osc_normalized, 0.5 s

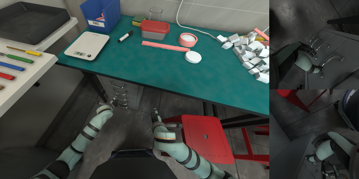R 444 -138 563, 97 0 -26, -26 0 -97, 40, tips 12 13 105, 18 66 105, 4 65 105. L 585 112 443, 92 -30 -26, 25 -8 97, 44, tips 13 -11 104, 18 -68 105, 3 -68 105. Base. Head -3 34. Camera 307 -5 1087, 49 -4 -87, -5 -100 2

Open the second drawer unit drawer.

[0.000, 0.000, 0.000, 0.000, 0.000, 0.000, 0.00, 0.000, 0.000, 0.000, 0.000, 0.000, 0.000, 0.000, 0.000, 0.000, 0.178, -0.061, -0.052, 0.000, 0.000, 0.000, -0.08, 0.000, 0.000, 0.000, 0.000, 0.000, 0.000, 0.000, 0.000, 0.000, 0.000, 0.000, 0.000, 0.000, 0.000]
